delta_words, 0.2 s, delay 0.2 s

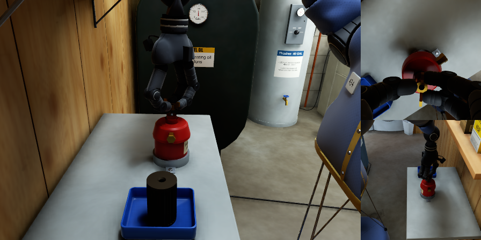R -17 250 629, -3 100 -1, 65 3 76, 6, tips 0 -17 158, 15 12 159, -15 12 159. Camera 389, 1 41 91, 100 -2 0

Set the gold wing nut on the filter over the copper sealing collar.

R right 1 down 2 near 3 close 6t500504499i500497499m500496499
